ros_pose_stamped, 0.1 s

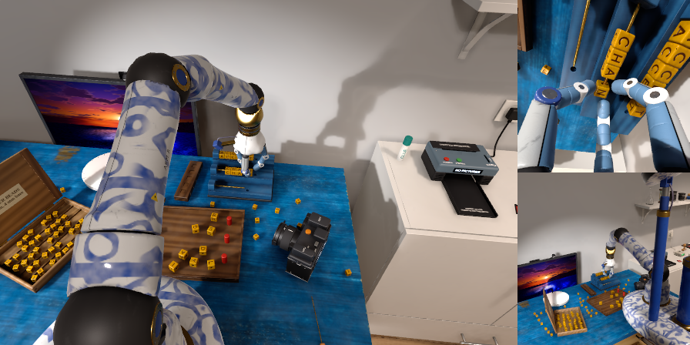R 646 -107 79, 8 -1 -100, 98 -17 8, 24, tips 0 -20 146, 18 10 147, -17 10 147. Base. Camera -78 -167 731, 73 3 -68, 7 -100 3
pose: {position: {x: 0.6460, y: -0.1065, z: 0.0788}, orientation: {x: 0.766, y: 0.642, z: 0.028, w: 0.028}}
gripper: {position: 0.0241}
thumb: {thumb_x: 0.0000, thumb_y: -0.0203, thumb_z: 0.1464}
index: {index_x: 0.0175, index_y: 0.0102, index_z: 0.1468}
middle: {middle_x: -0.0171, middle_y: 0.0097, middle_z: 0.1469}
base: {forward: 0.0000, left: 0.0000, turn_left: 0.000}

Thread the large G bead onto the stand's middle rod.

pose: {position: {x: 0.6437, y: -0.1047, z: 0.0915}, orientation: {x: 0.757, y: 0.652, z: 0.028, w: 0.028}}
gripper: {position: 0.0250}
index: {index_x: 0.0183, index_y: 0.0105, index_z: 0.1468}
middle: {middle_x: -0.0167, middle_y: 0.0095, middle_z: 0.1469}
base: {forward: -0.0001, left: 0.0000, turn_left: 0.000}
